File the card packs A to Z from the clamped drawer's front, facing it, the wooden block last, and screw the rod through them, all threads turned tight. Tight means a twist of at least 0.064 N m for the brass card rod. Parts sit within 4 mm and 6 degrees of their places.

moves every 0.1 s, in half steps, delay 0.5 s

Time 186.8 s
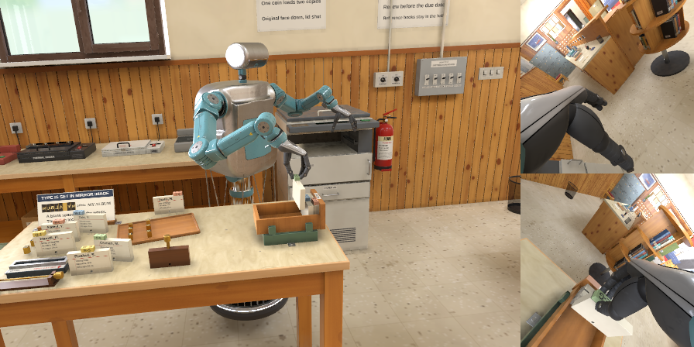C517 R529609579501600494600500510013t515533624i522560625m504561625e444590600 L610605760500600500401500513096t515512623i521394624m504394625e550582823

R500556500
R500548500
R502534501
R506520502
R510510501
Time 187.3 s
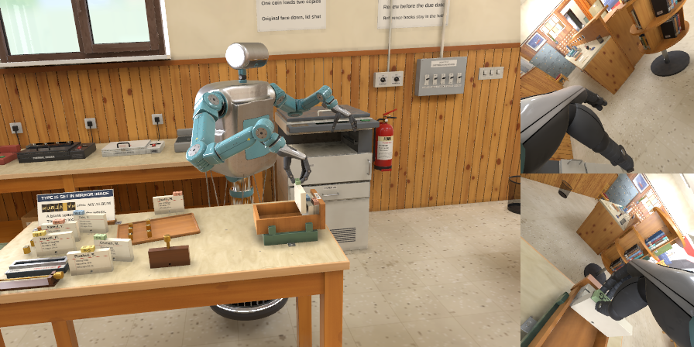C517 R530614579506599491600494507013t515533624i522560625m504561625e441594602 L610605760500600500401500513096t515512623i521394624m504394625e550582823

R510502501
Rt503519494i498486495
hold
hold
R500500500t501510498i500493498m500496499
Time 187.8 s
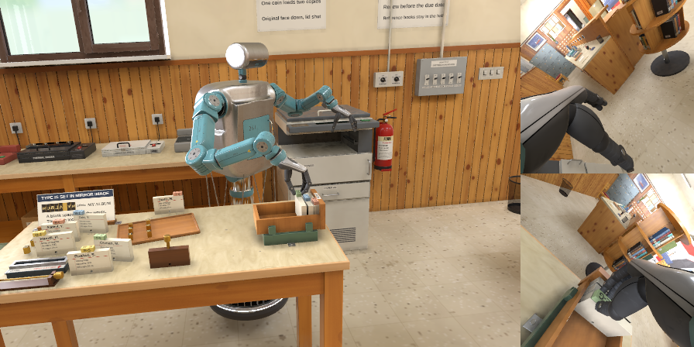C517 R530625579506599492600494507013t515533624i522560625m504561625e439597604 L610605760500600500401500513096t515512623i521394624m504394625e550582823

Rt500501500i501500500m500501500
Rt500499500i501501500
Rt500499500i501502500m500502500
Rt500498500i500502500m500502500
R500496500t500501500i500499500m500499500
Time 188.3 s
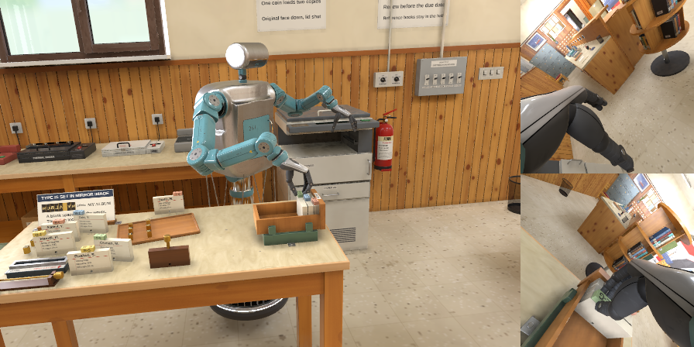C517 R531625579506599492600494507013t515532624i520560625m504560625e441598605 L610605760500600500401500513096t515512623i521394624m504394625e550582823

R506470500502504501500t500496500i500504500m500505500
R518446496502510501500t500491500i500510500m500509500
R546452491504522501500
R570476486508532502500
R585492483509538505500
R586498481509540505500
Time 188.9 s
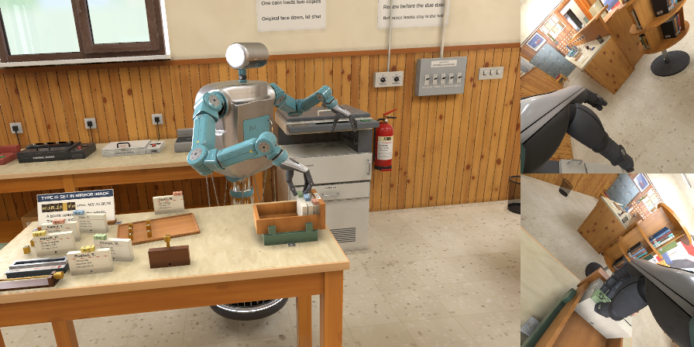C517 R532623579506599492600494506018t515530625i522562626m504563625e441597604 L610605760500600500401500513096t515512623i521394624m504394625e550582823

R585498483508538502500
R581500484506536502500
R553500489504524501500
hold
hold
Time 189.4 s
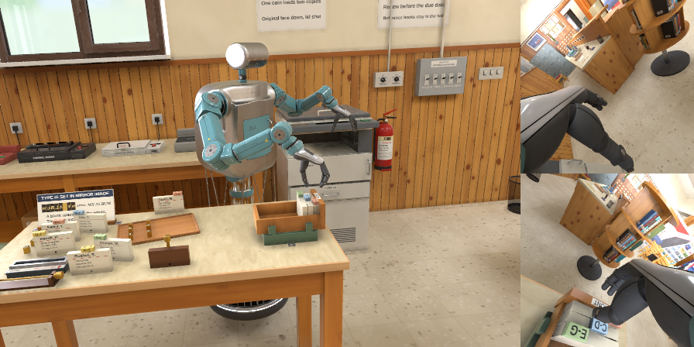C517 R549617576502600497598498478036t515521625i522572626m504572625e461593604 L610605760500600500401500513096t515512623i521394624m504394625e550582823

hold
hold
B500498498
B499494491
B498489482
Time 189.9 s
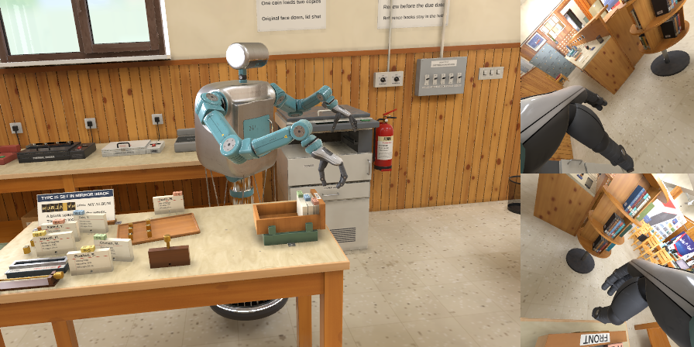C517 R560616574500600501592500462036t515521625i522573626m504572625e473589607 L610605760500600500401500513096t515512623i521394624m504394625e550582823

B496483472
B495477463
B494471454
B493466447
B491462440
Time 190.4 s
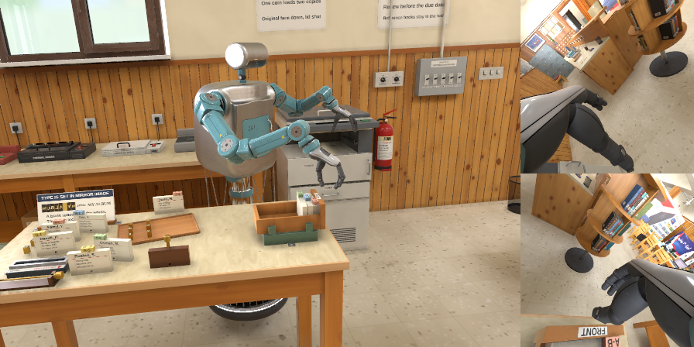C517 R556616571500600500592500460036t515521625i522573626m504572625e471589606 L609606757500600500401500514096t515512623i521394624m504394625e550582821

B490459434
B489456429
R500500500 B488454425
B488452422
B488451421
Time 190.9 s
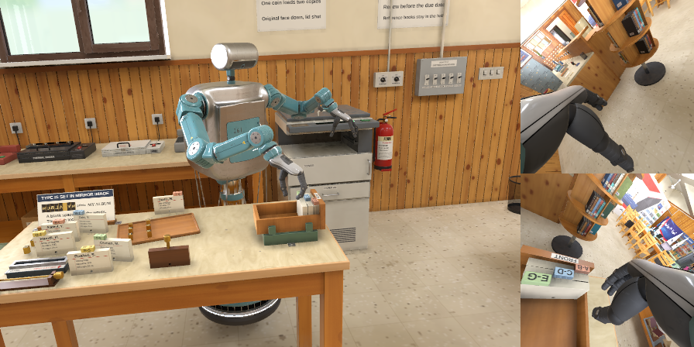C517 R511617547500600500582500443036t515521625i522573626m504572625e433589597 L599606718500600500406500533096t515512623i521394624m504394625e553582792

B488451421
B487452421
B488453423
B489454426
B490457431
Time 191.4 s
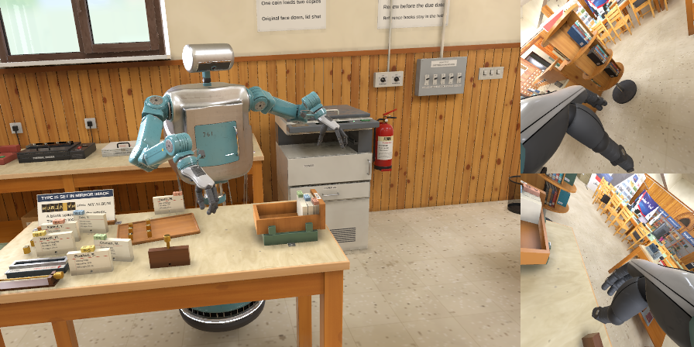C517 R437617527501600500563500422036t515521625i522573626m504572625e376589598 L570605667500600500419500559096t515512623i521394624m504394625e548582751

B490461436
B491464442
B493468450
B495474458
B496479466
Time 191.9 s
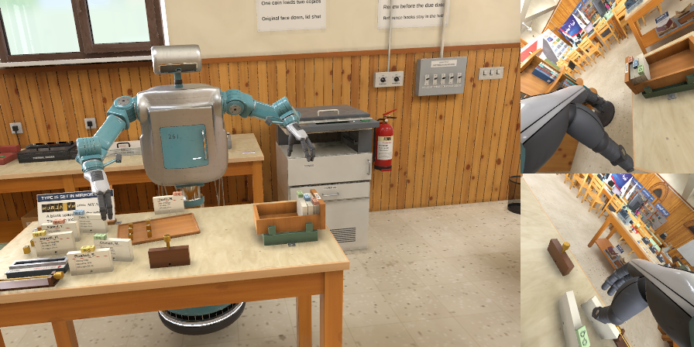C517 R360617530501600500538500407036t515521625i522573626m504572625e323589615 L528605626500600500439500579096t515512623i521394624m504394625e531582712

B497485475
B498491485
B499496494
hold
hold
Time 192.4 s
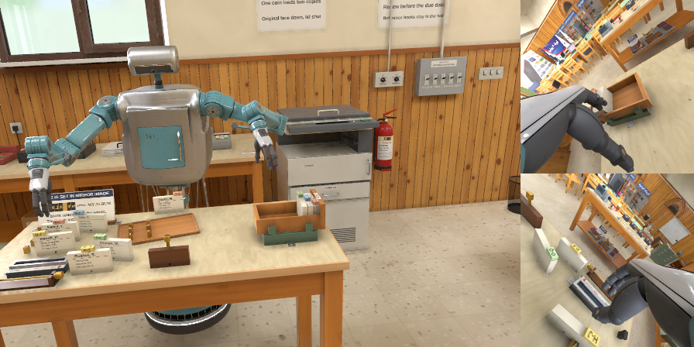C517 R316617542501600500521500402036t515521625i522573626m504572625e296589631 L498605608501600500454500589096t515512623i521394624m504394625e517582694

hold
hold
R496536499t500503500i500497500m500497500
R492570498t501506499i499496499m500498499
R492584498t500503500i500497500m500498500
